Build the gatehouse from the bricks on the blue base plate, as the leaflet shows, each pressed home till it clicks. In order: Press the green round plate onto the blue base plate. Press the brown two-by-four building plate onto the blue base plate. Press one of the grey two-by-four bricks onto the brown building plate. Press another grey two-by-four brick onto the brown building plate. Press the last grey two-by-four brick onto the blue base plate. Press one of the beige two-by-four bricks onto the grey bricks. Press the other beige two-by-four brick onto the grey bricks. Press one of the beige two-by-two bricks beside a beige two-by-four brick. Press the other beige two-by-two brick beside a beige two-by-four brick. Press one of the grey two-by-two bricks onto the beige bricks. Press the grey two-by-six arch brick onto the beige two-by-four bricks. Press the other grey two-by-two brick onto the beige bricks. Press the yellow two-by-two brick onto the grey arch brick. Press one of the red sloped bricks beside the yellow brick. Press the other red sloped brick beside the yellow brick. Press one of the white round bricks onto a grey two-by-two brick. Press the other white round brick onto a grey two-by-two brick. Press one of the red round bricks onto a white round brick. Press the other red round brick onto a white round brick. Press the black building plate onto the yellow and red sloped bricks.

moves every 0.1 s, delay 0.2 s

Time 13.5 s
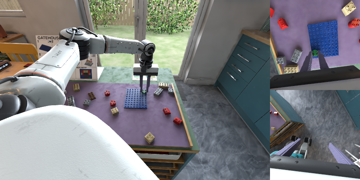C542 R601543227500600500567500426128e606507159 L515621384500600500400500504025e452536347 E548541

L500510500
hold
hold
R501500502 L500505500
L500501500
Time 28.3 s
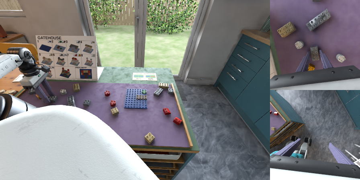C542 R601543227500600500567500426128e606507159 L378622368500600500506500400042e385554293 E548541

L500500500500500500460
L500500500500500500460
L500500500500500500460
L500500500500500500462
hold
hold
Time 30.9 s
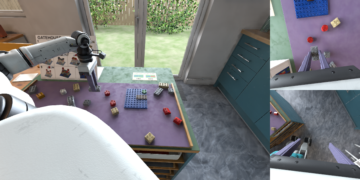C542 R601543227500600500567500426128e605507159 L444609377500600500500500400031e399545320 E548541

L559501508501502499500
L559501508
L558503508500501499500
L554506508
L541511506
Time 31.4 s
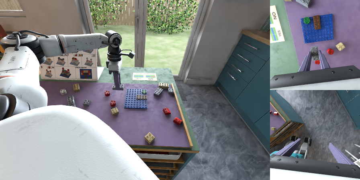C542 R601543227500600500567500426128e606507159 L480610382499600500497500400031e420536338 E548541

L526514504
L511512502
L502508500
L499505500
L499503500
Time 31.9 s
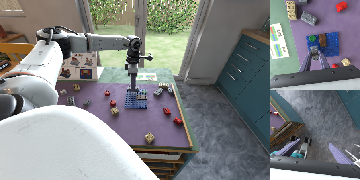C542 R601543227500600500567500426128e605507159 L499616384500600500496500400031e437535344 E548541

hold
hold
L500500500
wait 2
L501501501
L502503502
L502504501
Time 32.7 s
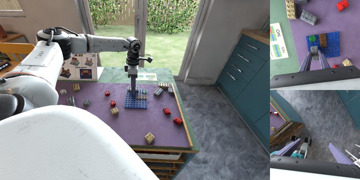C542 R601543227500600500567500426128e606507159 L499617384500600500496500400031e437536344 E548541

L501504500
L500505500
L500507500
L500509500
L500511500
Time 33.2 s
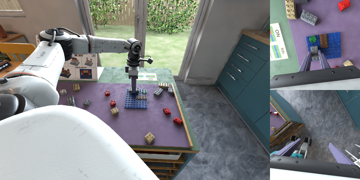C542 R601543227500600500567500426128e606507159 L500619385500600500496500400031e438536345 E548541

L500514500
L499515500e501502500
L499514500e501500500
L499513500
L500508500
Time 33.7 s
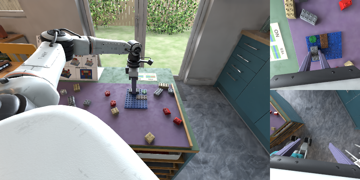C542 R601544227500600500567500426128e606507159 L500621386500600500496500400031e439537346 E548541

L500502500
L500501500
hold
hold
hold
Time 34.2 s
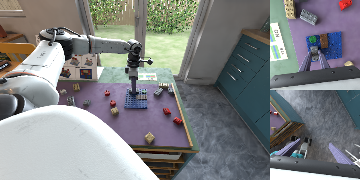C542 R601543227500600500567500426128e606507159 L500620385500600500496500400031e438536345 E548541

L500501500500501500514
L500501500500501500511
hold
hold
hold
hold
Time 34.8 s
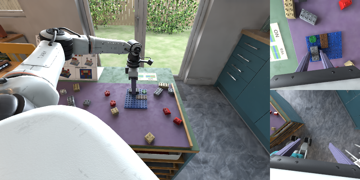C542 R601543227500600500567500426128e605507159 L500621385500600500496500400045e438536345 E548541

L500497500
L499486500500499499500
L494475500500497499500
L474474500500492499500
L455480500500487498500
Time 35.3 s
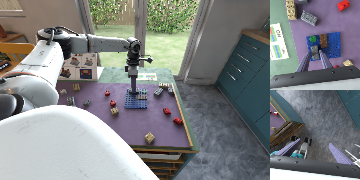C542 R601543227500600500567500426128e605507159 L500618385501600500496500400042e437535344 E548541

L444489500500484497500
L442496501500482497500
L442499501500479497500
L442500501500477497500
L442501501501476497500
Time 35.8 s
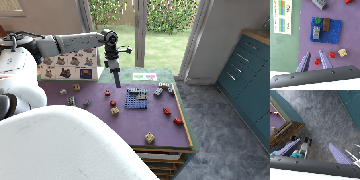C542 R601543227500600500567500426128e606507159 L473609385506600502525501403042e416538335 E548541

L442501502502476497500e468519466
L442500501502475497500
L442500501502473497500
L440501502503473497500
L440501502504473498500
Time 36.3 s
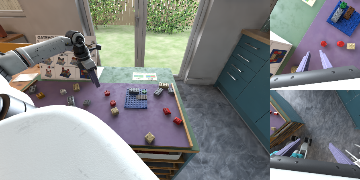C542 R601543227500600500567500426128e606507159 L440609386511599509567500426042e396546317 E548541

L440500502504472498500e487511473
L440500503504472499500e490510476
L440500503504473499500e492508478
L440500502504474499500e494506482
L440500502504475500500e496505486
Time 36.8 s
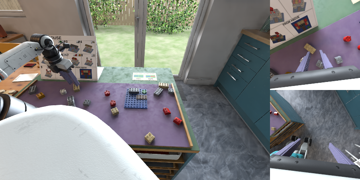C542 R601543227500600500567500426128e606507159 L407609387507597521595500470042e387553301 E548541

L439501502504476501500e497503490
L438501501504477501500e498502493
L439500501504479501500
L439500501504481502500
L439501502503483502500
